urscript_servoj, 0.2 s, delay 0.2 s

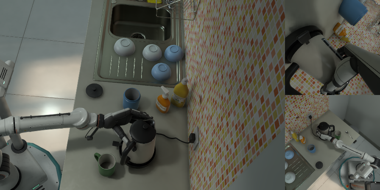R joints -63 -3 100 -90 15 -14, 477 567 162, 97 23 -3, -23 95 -19, 125, tips 22 -13 176, 30 138 178, 7 128 179, -17 124 173, -38 134 152. Torso joints 135. Camera 921 -21 1599, -36 43 -83, 65 75 10
servoj([-1.0944, -0.0580, 1.7489, -1.5644, 0.2534, -0.2411])
rq_move(21)
set_thumb([0.022, -0.013, 0.176])
set_index([0.030, 0.138, 0.178])
set_middle([0.007, 0.128, 0.179])
set_ring([-0.017, 0.124, 0.173])
set_little([-0.038, 0.134, 0.152])
set_torso([0.135])

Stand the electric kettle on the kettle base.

servoj([-1.0959, -0.0542, 1.7548, -1.5538, 0.2566, -0.2561])
rq_move(49)
set_thumb([0.012, 0.014, 0.180])
set_index([0.031, 0.125, 0.180])
set_middle([0.006, 0.106, 0.176])
set_ring([-0.016, 0.122, 0.173])
set_little([-0.038, 0.122, 0.156])
